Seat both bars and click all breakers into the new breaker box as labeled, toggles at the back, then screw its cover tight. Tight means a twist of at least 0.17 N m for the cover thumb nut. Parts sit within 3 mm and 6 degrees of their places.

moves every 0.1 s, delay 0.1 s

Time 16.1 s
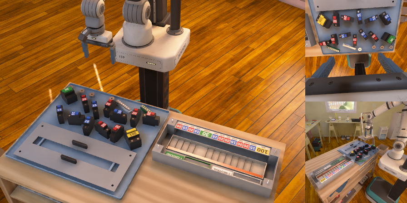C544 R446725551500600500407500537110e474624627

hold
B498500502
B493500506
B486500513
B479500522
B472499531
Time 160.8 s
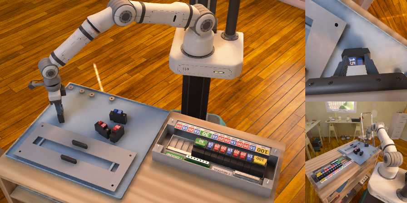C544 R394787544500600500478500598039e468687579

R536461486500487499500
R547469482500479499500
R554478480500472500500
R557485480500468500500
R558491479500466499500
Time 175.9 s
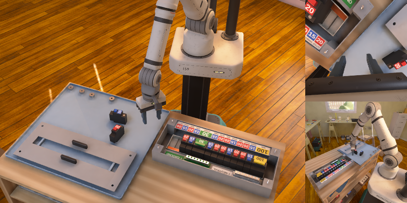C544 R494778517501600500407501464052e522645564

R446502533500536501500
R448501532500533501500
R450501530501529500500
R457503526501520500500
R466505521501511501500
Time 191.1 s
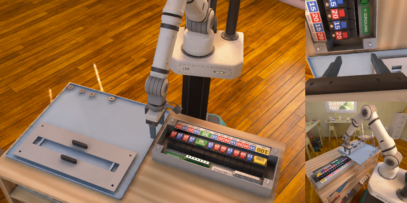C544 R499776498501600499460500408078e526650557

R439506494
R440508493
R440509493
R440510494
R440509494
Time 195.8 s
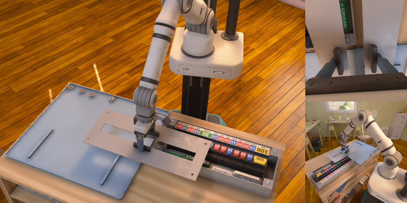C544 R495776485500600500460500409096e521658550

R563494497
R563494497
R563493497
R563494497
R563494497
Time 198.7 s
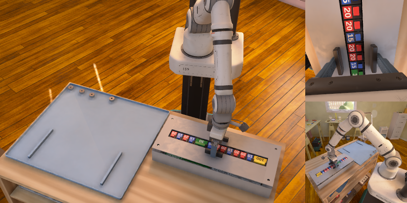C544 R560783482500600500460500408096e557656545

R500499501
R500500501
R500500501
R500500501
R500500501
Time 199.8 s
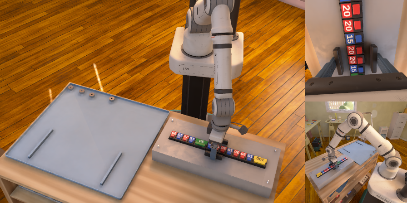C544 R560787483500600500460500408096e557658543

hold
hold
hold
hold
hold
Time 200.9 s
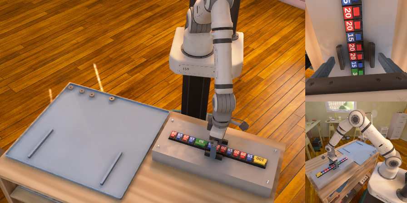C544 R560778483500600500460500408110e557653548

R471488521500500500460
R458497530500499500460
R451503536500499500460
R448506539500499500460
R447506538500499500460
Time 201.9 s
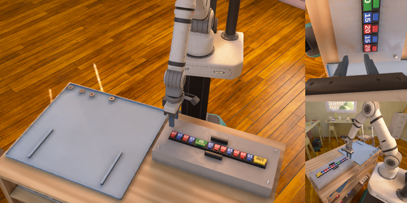C544 R514778516500600499463500407038e530642564

R447507539501499500500
R447507539
R447506539500499500500
R447506538500498501500
R447507538
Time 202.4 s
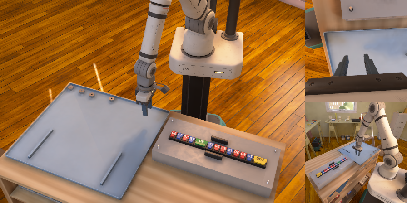C544 R486782536501600499464500407038e513643573

R446507537
R446507538
R446506538501499501500
R446506538500498501500
R446507538
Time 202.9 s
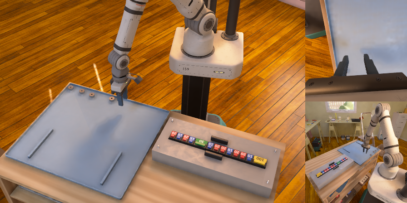C544 R462785553500600499466500406038e500647581

R447507539
R448507538501499500500
R450507536
R456507531
R465508525
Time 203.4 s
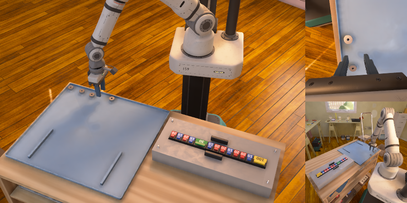C544 R435789573501600499468500405038e484655593

R478509515
R489510507
R497506502
hold
hold
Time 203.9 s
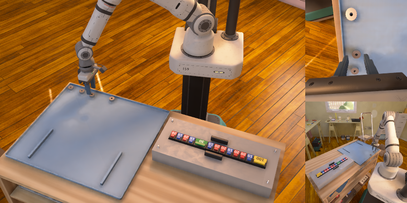C544 R424793580501600500468500405038e477661597

hold
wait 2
R500500499
R500501499
hold
hold
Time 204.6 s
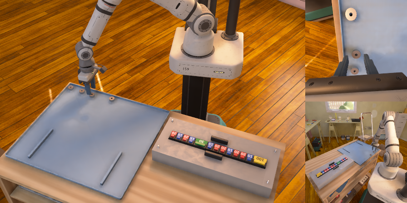C544 R424793580500600500468500405038e477661597

hold
R500506500
R500513500
R500517500
R500516500
R500511500
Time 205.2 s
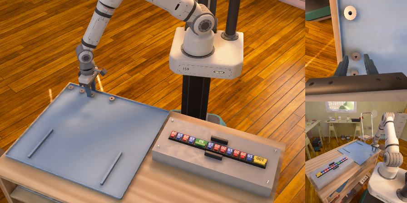C544 R424797580501600500468500405038e475664596

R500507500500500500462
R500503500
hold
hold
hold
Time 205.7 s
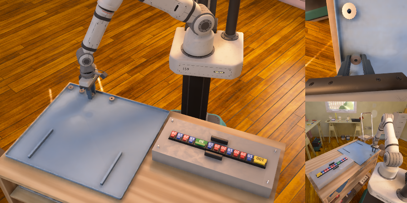C544 R424801580500600500468500405025e474666595

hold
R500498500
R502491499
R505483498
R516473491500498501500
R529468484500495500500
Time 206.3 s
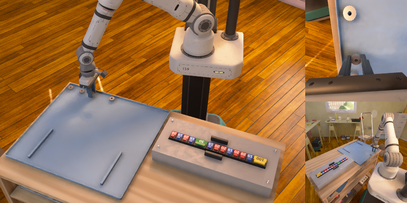C544 R425796579500600500468500405024e478661595

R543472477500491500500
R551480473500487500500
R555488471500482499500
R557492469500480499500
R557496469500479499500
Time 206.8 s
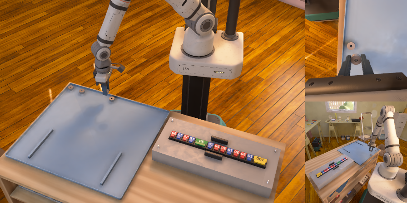C544 R447786568500600500486500401024e491649590

R557497470500479500500
R557497470499479500500
R557496470499479499500
R557497469500479499500
R557497469500479499500
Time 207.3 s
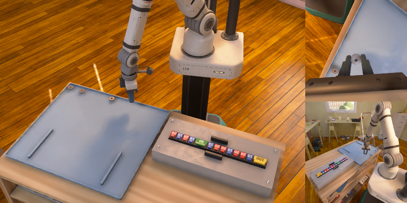C544 R476784553500600500523500403024e508643580

R557497469500480499500
R557497469500480499500
R557497469499479500500
R557497469499479500500
R557497469500479499500
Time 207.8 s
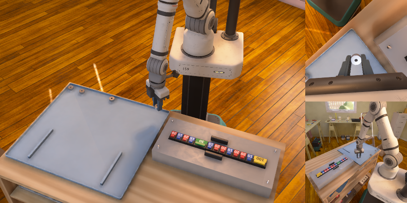C544 R509782536499600500560500420024e529640569

R557497468500479499500
R557497468500479499500
R558497469500479499500
R558497468500479499500
R557498468500479499500
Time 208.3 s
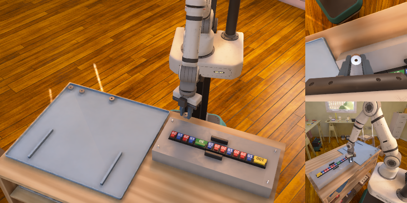C544 R536781522500600500583501445024e543640564

R557498468499479499500
R557497468499480499500
R558497469500480500500
R558498468500479500500
R557498468500479499500
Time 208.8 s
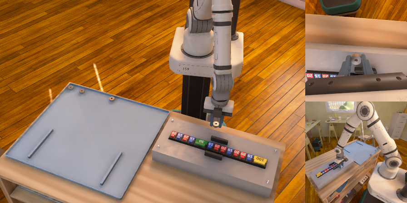C544 R565779506500600500598500479024e560644558

R557497468500480499500
R557497469500483499500
R557497469500486500500
R556497470499489499500
R553498471499491499500
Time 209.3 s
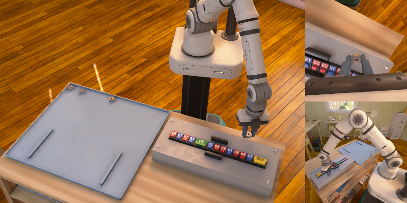C544 R595778491500600501599500512024e575653551

R546500475
R537502480500498500500
R523505488
R512507494
R503505498
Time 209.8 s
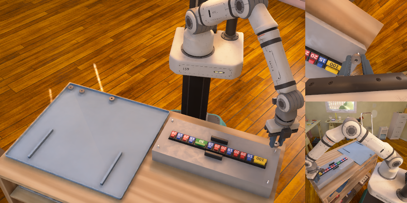C544 R617778479500600501598500520024e587664546

R501502499
hold
hold
hold
R499503501
R499506501
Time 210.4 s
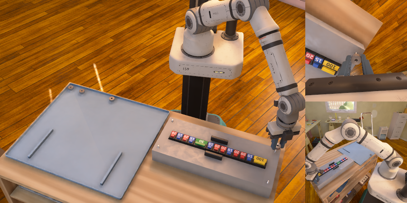C544 R618780479500600500598500520024e587665545

R499508501
R500507500
R500507500
R500507500
R500506501
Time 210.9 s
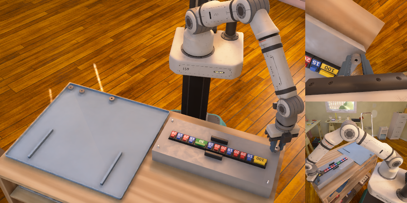C544 R617784479500600500598500520024e588668544

R500505501500504500500
R500503501500525500500
R500503501500547500500
R500503501500560500500
R500503501500563500500
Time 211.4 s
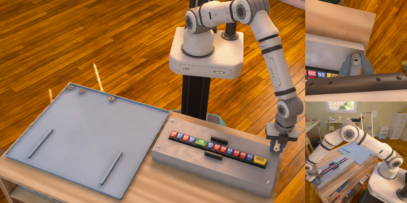C544 R618785479500600500597500477024e588668544

R500503501500564500500
R500503501500564500500
R500503500500563500500
R500503500500563500500
R499503500500564500500
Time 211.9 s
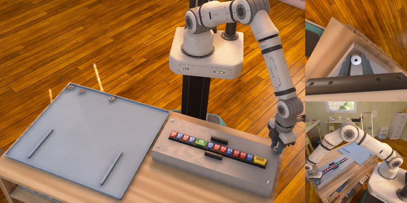C544 R618785479500600500522500402024e588668544

R499503501500564500500
R499503501500563500500
R499503501500563500500
R499503501500564500500
R499503501500564500500
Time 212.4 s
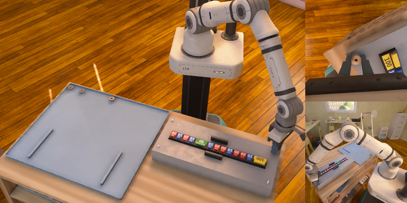C544 R618785479500600500415500448024e588668544

R499503501500563500500
R499502501500563500500
R499502501500564500500
R499502501500564500500
R499502501500564500500
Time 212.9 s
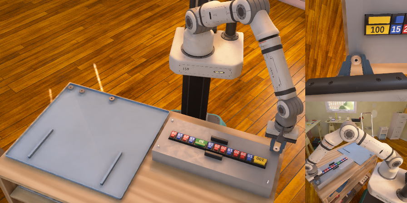C544 R618785479500600500410500544024e588668544

R499502501500563500500
R499502501500563500500
R500502501500564500500
R500502501500564500500
R500502501500563500500
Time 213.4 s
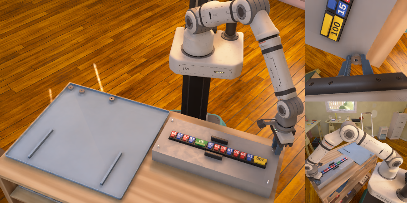C544 R618785479500600500501500600024e588668544

R500502501500563500500
R500502501500560500500
R500502501500539500500
R500502501500516500500
hold
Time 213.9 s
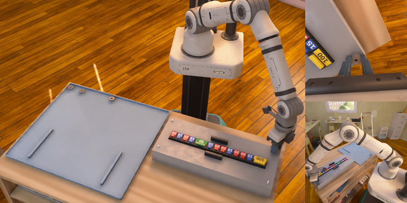C544 R618785479500600500578500562024e588668544

hold
R500500500
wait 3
R500501500500498500510
R500502501500492500500
R500502501500472500500
R500502500500452500500
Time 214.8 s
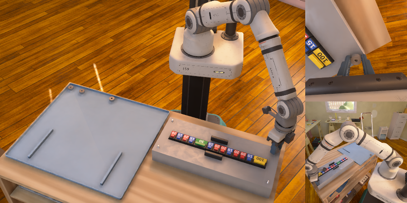C544 R617786479500600500573500568032e588668544

R500500500500440500500
R500499500500437500500
R500499500500437500500
R500499500500437500500
R500500500500437500500
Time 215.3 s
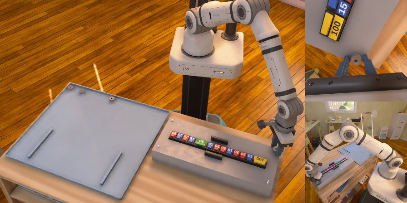C544 R617786479500600500465500594034e588668544

R500500500500437500500
R500500500501438500500
R500499500501438500500
R500499500500437500500
R499499500500437500500
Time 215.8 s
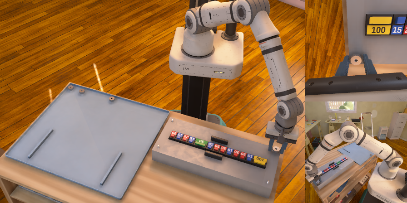C544 R618786479500600500402500521034e588668544

R500500501500437500500
R500500500500437500500
R500500500500437500500
R500499500500437500500
R500500500500437500500
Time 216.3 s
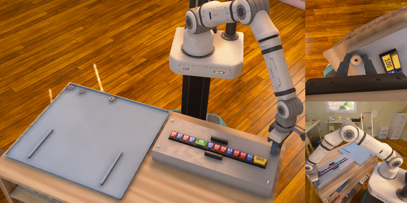C544 R617785479500600500448500414034e588668544

R500500500500438500500
R500500500500438500500
R500500500500441500466
R500500500500460500500
R500500501500482500500
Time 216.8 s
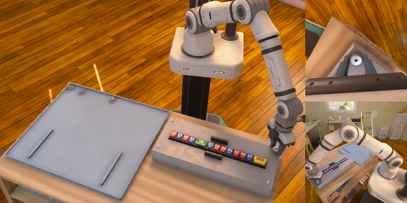C544 R618786479500600500544500410031e588668544

hold
R500499501500506500500
R500499501500528500500
R500499501500550500500
R500499501500561500500
